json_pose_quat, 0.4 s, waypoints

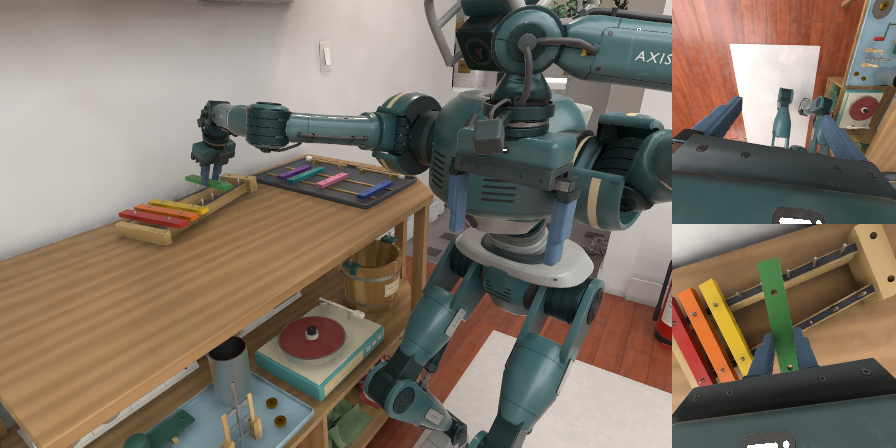R 315 -707 102, 7 -40 -91, -98 -19 1, 27. L 364 202 250, 0 0 -100, 0 -100 0, 110. Base. Camera 802 433 476, -58 -71 -41, -76 65 -4
{"right": {"position": [0.315, -0.707, 0.102], "rotation": [0.137, 0.756, -0.620, 0.160], "gripper": 0.027}, "left": {"position": [0.364, 0.202, 0.250], "rotation": [0.000, 1.000, 0.000, 0.000], "gripper": 0.110}, "base": [0.000, 0.000, 0.000]}

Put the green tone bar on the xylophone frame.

{"right": {"position": [0.371, -0.722, 0.093], "rotation": [0.115, 0.821, -0.530, 0.177], "gripper": 0.000}}
